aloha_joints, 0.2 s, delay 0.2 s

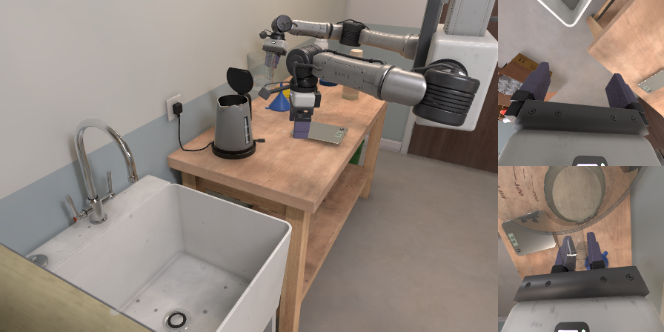R joints 91 30 -81 63 -74 79 -47, 685 -175 1145, 10 46 -88, 98 -20 0, 22. L joints -13 105 20 110 106 -89 -136, 406 486 1180, 4 -2 -100, 34 -94 3, 94. Torso joints 383. Base. Camera 216 1404 1603, 29 -81 -51, -94 -34 0
[-0.221, 1.824, 0.348, 1.918, 1.844, -1.557, -2.369, 1.00, 1.582, 0.532, -1.409, 1.091, -1.286, 1.378, -0.818, 0.23, 0.383, 0.000, 0.000, 0.000]

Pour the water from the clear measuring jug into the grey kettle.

[-0.223, 1.825, 0.349, 1.917, 1.844, -1.555, -2.369, 1.00, 1.727, 0.524, -1.408, 1.162, -1.329, 1.383, -0.439, 0.00, 0.383, 0.000, 0.000, 0.000]
